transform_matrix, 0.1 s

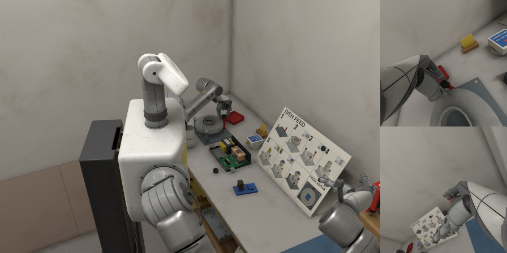R 578 -105 436, -7 97 -24, 99 4 -12, 104, tips 9 -10 133, 25 112 135, 7 113 135, -11 113 131. L 338 813 89, -1 1 -100, -89 -46 1, 10, tips 16 -32 134, 17 -69 136, 7 -48 68, -11 -46 60. Base. Camera 145 -897 1165, 0 83 -55, 100 -3 -4
right matrix: 0.103 0.992 -0.067 0.578 0.242 0.040 0.969 -0.105 0.965 -0.116 -0.236 0.436; gripper: 0.104; thumb: 0.009 -0.010 0.133; index: 0.025 0.112 0.135; middle: 0.007 0.113 0.135; ring: -0.011 0.113 0.131
left matrix: 0.464 -0.886 -0.014 0.338 -0.886 -0.464 0.007 0.813 -0.013 0.009 -1.000 0.089; gripper: 0.010; thumb: 0.016 -0.032 0.134; index: 0.017 -0.069 0.136; middle: 0.007 -0.048 0.068; ring: -0.011 -0.046 0.060
base: 0.000 0.000 0.000

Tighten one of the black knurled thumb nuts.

right matrix: 0.102 0.992 -0.067 0.578 0.242 0.040 0.970 -0.105 0.965 -0.115 -0.236 0.436
left matrix: 0.022 -1.000 -0.004 0.337 -1.000 -0.022 -0.005 0.813 0.005 0.004 -1.000 0.090; gripper: 0.000; thumb: 0.016 -0.047 0.130; index: 0.020 -0.050 0.130
